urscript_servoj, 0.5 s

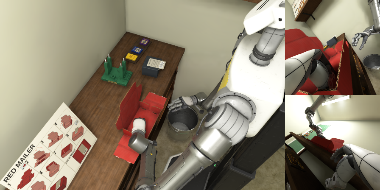R joints -2 34 -72 61 30 70 -13, 344 -190 743, 66 59 -47, 26 41 88, 64, tips 12 11 134, 25 91 136, 7 91 135, -11 44 71. L joints 21 47 -77 102 -2 -7 38, 438 75 834, 15 -31 -94, -40 85 -34, 0, tips 22 -48 87, 18 -53 135, 6 -47 80, -11 -43 71. Torso joints 901. Base. Camera 155 700 2014, 26 -56 -79, -90 -44 2
servoj([-0.0308, 0.5998, -1.2495, 1.0677, 0.5306, 1.2280, -0.2212]) # right
rq_move(98) # right
set_thumb([0.012, 0.011, 0.134]) # right
set_index([0.025, 0.091, 0.136]) # right
set_middle([0.007, 0.091, 0.135]) # right
set_ring([-0.011, 0.044, 0.071]) # right
servoj([0.3706, 0.8212, -1.3472, 1.7766, -0.0303, -0.1156, 0.6621]) # left
rq_move(255) # left
set_thumb([0.022, -0.048, 0.087]) # left
set_index([0.018, -0.053, 0.135]) # left
set_middle([0.006, -0.047, 0.080]) # left
set_ring([-0.011, -0.043, 0.071]) # left
set_torso([0.901])
set_base([0.000, 0.000, 0.0000])

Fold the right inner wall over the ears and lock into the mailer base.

servoj([0.0095, 0.5749, -1.2459, 1.0292, 0.5323, 1.2218, -0.1948]) # right
rq_move(96) # right
set_thumb([0.012, 0.010, 0.134]) # right
set_middle([0.007, 0.092, 0.135]) # right
set_ring([-0.011, 0.043, 0.071]) # right
servoj([0.3698, 0.7991, -1.3530, 1.7438, -0.0293, -0.1197, 0.6560]) # left
set_thumb([0.023, -0.048, 0.087]) # left
set_index([0.015, -0.068, 0.138]) # left
set_torso([0.900])
set_base([0.000, 0.000, -0.0002])
